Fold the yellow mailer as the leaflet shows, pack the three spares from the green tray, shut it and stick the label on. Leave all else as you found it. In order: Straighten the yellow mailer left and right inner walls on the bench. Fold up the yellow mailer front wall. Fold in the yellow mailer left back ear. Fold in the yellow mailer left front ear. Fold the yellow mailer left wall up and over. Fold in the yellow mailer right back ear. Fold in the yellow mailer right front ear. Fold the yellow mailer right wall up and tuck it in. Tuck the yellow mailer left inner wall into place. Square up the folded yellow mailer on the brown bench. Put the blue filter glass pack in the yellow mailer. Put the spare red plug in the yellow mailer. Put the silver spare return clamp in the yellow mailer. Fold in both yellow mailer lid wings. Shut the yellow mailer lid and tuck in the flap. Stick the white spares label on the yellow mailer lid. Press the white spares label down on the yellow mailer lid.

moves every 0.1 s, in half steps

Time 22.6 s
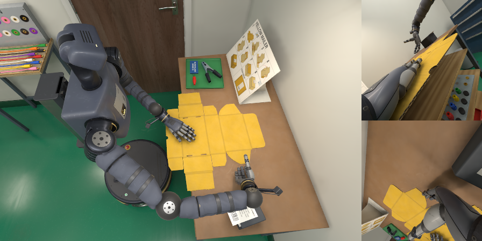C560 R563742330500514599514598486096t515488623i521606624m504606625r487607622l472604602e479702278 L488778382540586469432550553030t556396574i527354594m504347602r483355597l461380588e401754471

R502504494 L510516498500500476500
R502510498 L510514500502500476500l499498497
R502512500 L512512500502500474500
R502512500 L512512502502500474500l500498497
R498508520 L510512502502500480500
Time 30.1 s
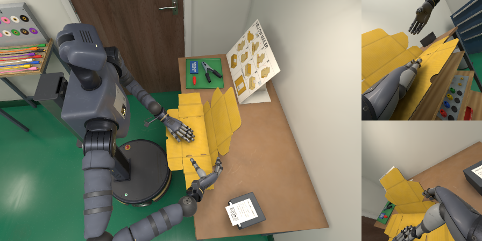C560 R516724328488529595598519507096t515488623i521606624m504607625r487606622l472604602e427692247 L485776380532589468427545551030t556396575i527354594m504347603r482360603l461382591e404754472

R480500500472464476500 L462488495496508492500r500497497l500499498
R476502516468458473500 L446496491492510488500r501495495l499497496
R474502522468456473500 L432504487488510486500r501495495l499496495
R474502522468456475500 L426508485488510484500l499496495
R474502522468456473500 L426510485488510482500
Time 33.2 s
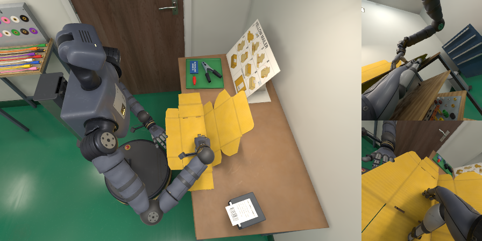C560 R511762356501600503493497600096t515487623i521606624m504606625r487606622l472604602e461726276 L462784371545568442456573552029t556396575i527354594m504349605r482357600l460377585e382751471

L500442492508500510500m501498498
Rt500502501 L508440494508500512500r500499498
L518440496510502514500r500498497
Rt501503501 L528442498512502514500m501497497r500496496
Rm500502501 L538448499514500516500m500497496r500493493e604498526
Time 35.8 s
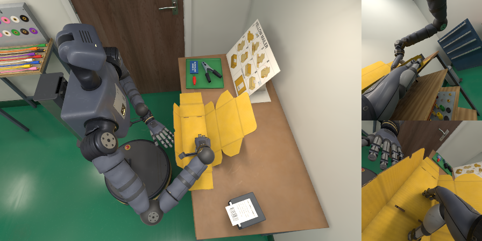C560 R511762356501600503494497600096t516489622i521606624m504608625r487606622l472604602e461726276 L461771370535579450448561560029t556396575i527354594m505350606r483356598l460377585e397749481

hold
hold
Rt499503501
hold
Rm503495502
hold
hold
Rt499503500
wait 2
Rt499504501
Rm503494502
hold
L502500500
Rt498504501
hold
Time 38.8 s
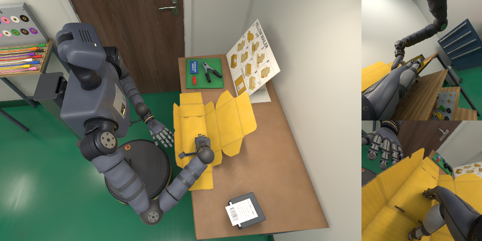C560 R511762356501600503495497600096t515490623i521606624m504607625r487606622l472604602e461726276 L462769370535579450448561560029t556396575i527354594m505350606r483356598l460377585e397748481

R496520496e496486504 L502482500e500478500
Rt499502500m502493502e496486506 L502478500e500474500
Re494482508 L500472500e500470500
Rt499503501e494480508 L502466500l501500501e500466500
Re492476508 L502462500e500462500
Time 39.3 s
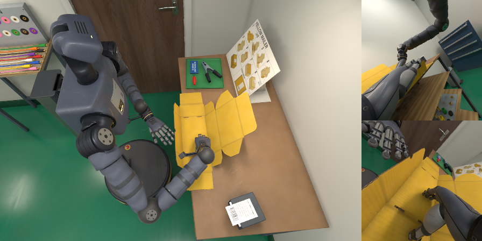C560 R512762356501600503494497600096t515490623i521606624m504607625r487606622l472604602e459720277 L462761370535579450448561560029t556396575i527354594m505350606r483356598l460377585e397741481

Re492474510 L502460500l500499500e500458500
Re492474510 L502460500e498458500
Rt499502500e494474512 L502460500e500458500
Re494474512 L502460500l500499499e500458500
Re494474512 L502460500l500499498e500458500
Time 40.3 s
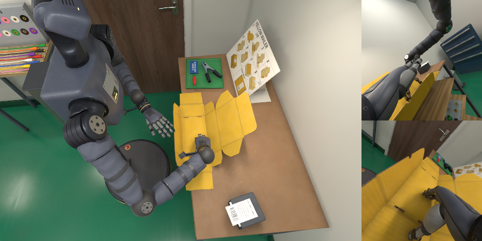C560 R511762356501600503494497600096t515490623i521606624m504606625r487606622l472604602e456705281 L461741370535579450448561560029t556396575i527354594m505350606r483356598l460377585e397720481

Rt499502500e498490510 L502482500l499499498e500482500
Rt499503501 L502488500e500486500
L502494500e500492500
Ll500499499e500498500
hold
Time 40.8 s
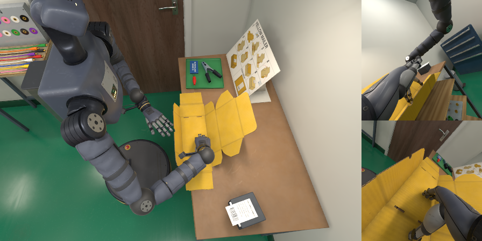C560 R511762356501600503494497600096t515490623i521606624m504606625r487606622l472604602e456703282 L461739370535579450448561560029t556396575i527354594m505350606r483356598l460377586e397717481

Rt500503501
Rt500502500 Ll500499498
hold
hold
Ll500499499
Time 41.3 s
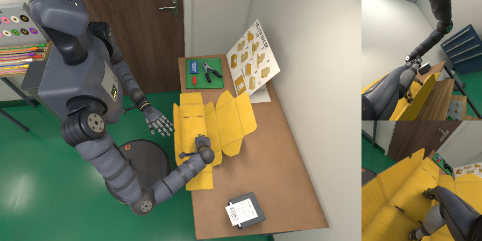C560 R511762356501600503494497600096t515490622i521606624m504606625r487606622l472604602e456703282 L461739370535579450448561560029t556396575i527354594m505350606r483356598l460378587e397717481

Rm502495501
Lt506503501i499503503
Lt521524514i497513513m499502501r500503503
Lt519554533i496526522m499519512r502513512l502504505
Rm502495502 Lt492580545i495533524m499534517r504523518l506510511
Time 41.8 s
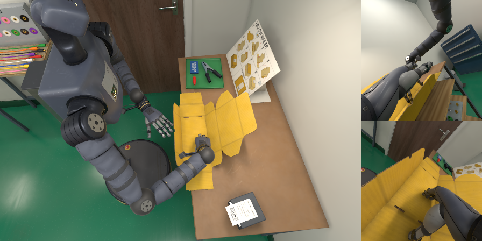C560 R511762356501600502494498600096t515490622i521606624m504606625r487606622l472604602e456703282 L461739370535579450448561560042t574418589i525367607m504355612r483360602l461377586e397717481

Lt447590536i497526517m500537514r504529518l509513513
Lt446565518i498514507m500522506r503519511l509514511
Lt461532503i499506503m500511502r501515506
Lt487515497m500504500l503505504
Rt500502501 Lt492507498l501503502
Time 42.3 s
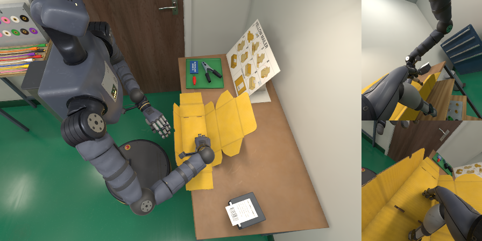C560 R512762356501600502494498600096t515490622i521606624m504606625r487606622l472604602e456703282 L461739370535579450448561560096t520509624i521394624m504393626r487392621l471395601e397717481

Ll501503502
Ll501500500
Rm502495502 Ll501500500
hold
Ll500499500
hold
Rm502496502
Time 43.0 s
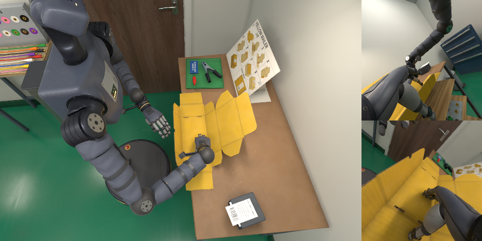C560 R512762356501600503494498600096t515490623i521606624m504606625r487606622l472604602e456703282 L461739370535579450448561560096t515512623i521394624m504394625r487393621l472395602e397717481

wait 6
Rt501502500
hold
hold
L502500500
hold
hold
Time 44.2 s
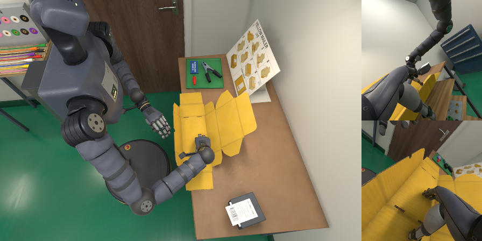C560 R512762356501600503494497600096t516490623i521606624m504606625r487606622l472604602e456703282 L461739370535579450448561560096t515512623i521394624m504394625r487393621l472397603e397717481

Rt500503501 L521498548480484500500
L540496597462468501500
Rt500503501 L540498619460462503500
L540498617462460507500
Rt500502500 L544498617464460511500
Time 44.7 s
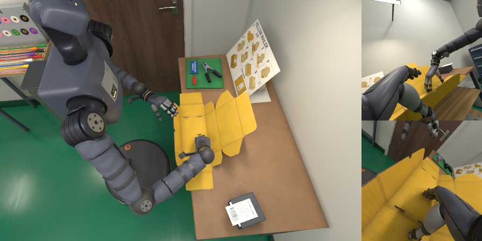C560 R511762356501600503494497600096t515490623i521606624m504606626r487606622l472604602e456703282 L471736395549563440434572521096t515512623i521394624m504394625r487393621l472397603e372711477

L546496617466460513500
L546494617466462519500
Rm501496501 L546496615468464523500
L550496611470468526500
L552496605471474532500
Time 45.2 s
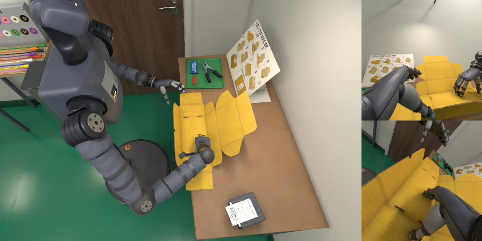C560 R511762356501600502494498600096t515490622i521606624m504606625r487606622l472604602e456703282 L484735426556556439421557478096t515512623i521394624m504394625r487393621l472397603e364707475

L557498591473480538500
L563502577475486542500
Rt501502501 L571506559477494548500
L575510543479500550500
Rm502496502 L572514527481504550500e633442592
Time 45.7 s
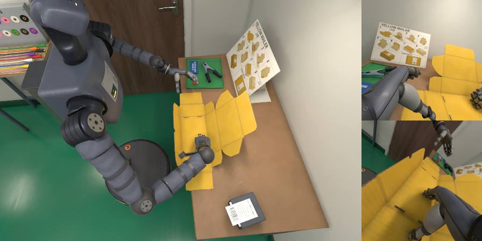C560 R511762356501600502494498600096t515490623i521606624m504606625r487606622l472604602e456703282 L500736442535561429407512464096t515512623i521394624m504394625r487393621l472397603e386699499

L570518515481506550500e629448566
L568520507481508550500e621466534
L568520499481510548500e608494500
L570518491479512548500e602516476
L572522483473512552500
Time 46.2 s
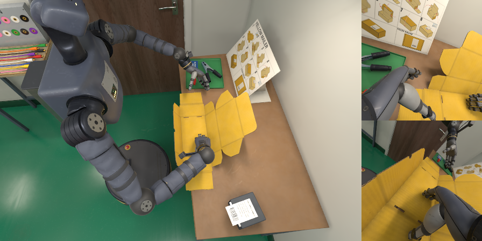C560 R512762356501600502494498600096t516491623i521606624m504606625r487606622l472604602e456703282 L515742442504556417409468474096t515512623i521394624m504394625r487393621l472397603e418694505

L576526475465510557500
L559524459461508549500
L535524445461504535500
Rm501497501 L507520436474500518500
L487512432
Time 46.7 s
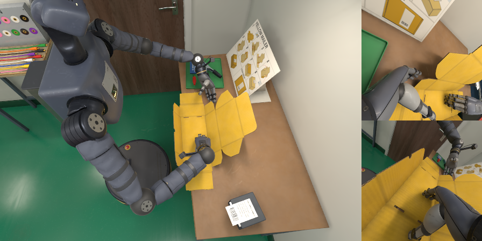C560 R512762356501600502494498600096t516490623i521606624m504606625r487606622l472604602e456703282 L526746428482524405427432497096t515512623i521394624m504394625r487393621l472397603e439703489

L467504449
L454494471500498500500
L450484481500494500500
L450478479500490500500
L455478469500488502500
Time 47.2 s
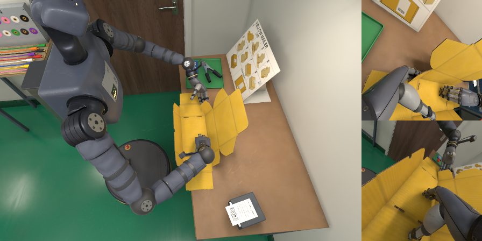C560 R512762356501600502494498600096t516490623i521606624m504606625r487606622l472604602e456703282 L514743419488524404427432492096t515512623i521394624m504392625r487392621l472397603e429703494

Rm501497502 L461482457500488502500
L469488446500486498500m500502500
L479496442498486494500i500502501
Rm501498502 L491504440498488484500m500502500
L503512440500490470500
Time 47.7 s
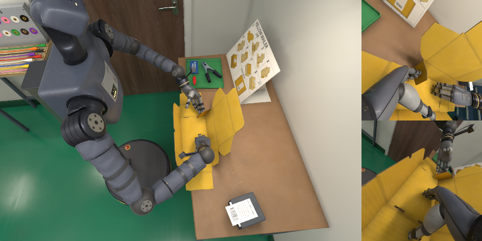C560 R511762356501600503494498600096t515490623i521606624m504606625r487606622l472604602e456703282 L508741405502524403423438483096t515512623i521393624m504394625r487393621l472397603e422706493

L513520448501494456500i501504501e483538460
L519526460503498448500i501503501m500499500e491528466
L516522478503500462500e498516480
L506510494i500499500e500506492
L496492514498500518500i500498499e498494510
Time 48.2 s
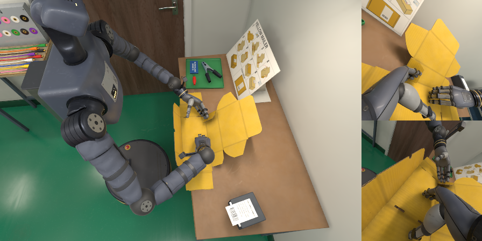C560 R511762356501600503494497600096t515491623i521606624m504606626r487606622l472604602e456703282 L511745398511524404409464481096t515512623i521396625m504393625r487394622l472397603e420712486

L488480530497500546500r501499500e504478528
Rm502497501 L485478554497502548500e511458548
L487482576499508534500e509444562
L483486588498510522500i500496499
L475490588500508514500
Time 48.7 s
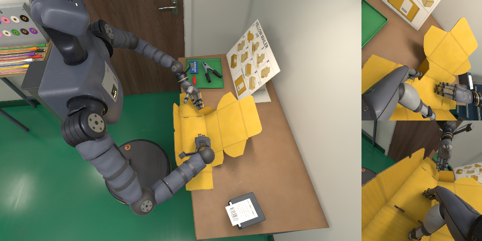C560 R512762356501600502494498600096t516491623i521606624m504606625r487606622l472604602e456703282 L506740414499524403425436485096t515512623i521398625m504393625r488393622l472397603e420701499

L449500571500500504500
L419510549500490494500
L396518532500482486500
L386522520500476480500
Rm501498501 L414516509498482484500
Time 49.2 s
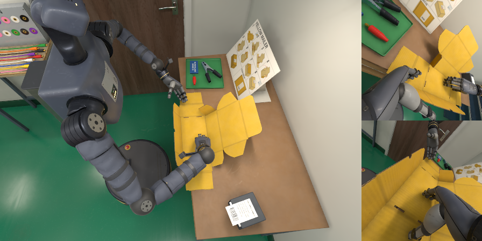C560 R512762356501600502494498600096t516490623i521606624m504606625r487606622l472604602e456703282 L484743427511524404423441476096t515512623i521394624m504393625r488393622l472397603e399688510

L462504501e468484505
L496500498e498494502
L504502498500500500500e504498502
Rm502498502
hold
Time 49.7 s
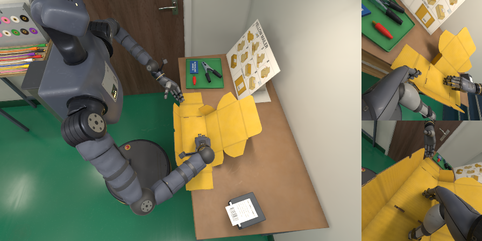C560 R512762356501600502494498600096t516491623i521606624m504606625r487606622l472604602e456703282 L479744427515523404421444474096t515512623i521394624m504393625r488393622l472397603e395686511

L502500498
hold
hold
L466508501500492494500
L430516501500486488500
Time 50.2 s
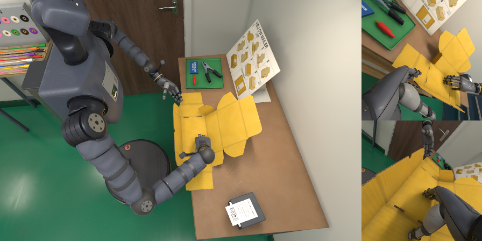C560 R512762356501600503494497600096t516491623i521606624m505606625r487606622l472604602e456703282 L477744427518522404421445473096t515512623i521394624m504393625r488393622l472397603e391687509

L418520493500484488500
Rm500498501 L439520465500488490500
Rt500501500 L469520446
L507512452
L538502469500502502500
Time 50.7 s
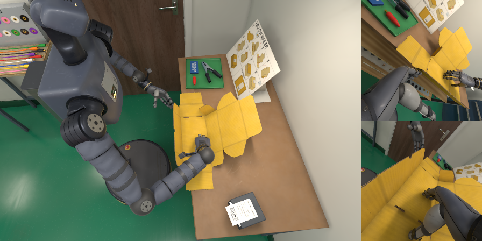C560 R511762356501600502494498600096t515491623i521606624m504607625r487606622l472604602e456703282 L465748419527521406420451466096t515512623i521394624m504393625r488393622l472397603e370696494

Rm502497501 L554492487500506504500
L562484497500508504500
L562480493502508506500
Rt501502501 L558480481502508506500
L551482467500510506500e558532491
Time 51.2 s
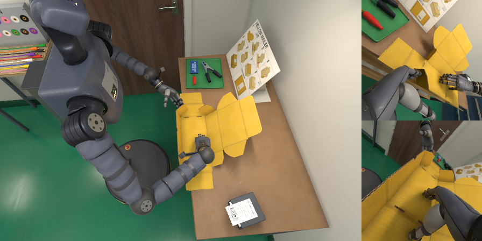C560 R511762356501600502494498600096t515490623i521606624m504606625r487606622l472604602e456703282 L479744415520523405420448471096t515512623i520395624m504393625r488393622l472397603e382704492

L543486455500512506500e558532485
L531492445502512504500e548534473
L513500442502516500500i501499500e540528477
Rm501498502 L487506446504526488500
L471508458506530482500
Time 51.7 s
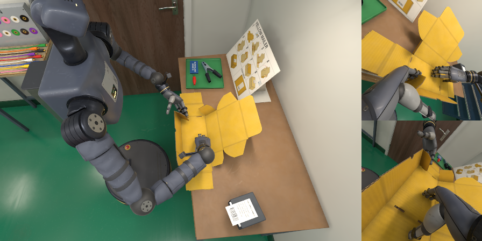C560 R512762356501600502494498600096t516491623i521606624m504607625r487606622l472604602e456704282 L483743400503525403414451485096t515512623i521394624m504393625r488392621l472397603e394711489

Rt501501500 L480506480504520488500r499501500
hold
hold
hold
Lr500501501
hold
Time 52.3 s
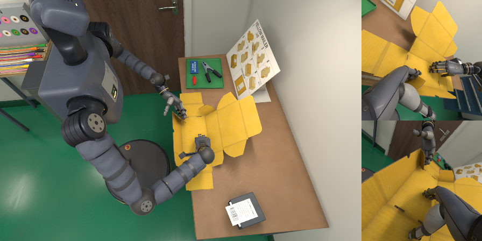C560 R512762356501600502494498600096t516491623i521606624m504606625r487606622l472604602e456703282 L481744399499526403412454489096t515512623i521395624m504393625r488392621l472397603e397709491

L502502498
Lr500502501
hold
L504502500
Lr499501500
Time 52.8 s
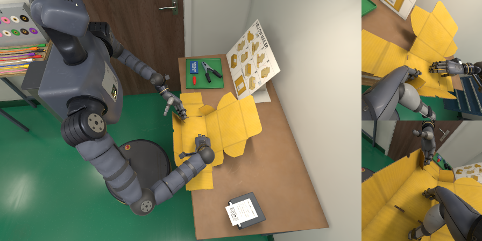C560 R512762356501600503494498600096t516491623i521606624m504606625r487606622l472604602e456703282 L481744399499526403412454489096t515512623i521395624m504393625r488394622l472397603e397710491

hold
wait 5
Rm501498501 Lr500500499
hold
hold
hold
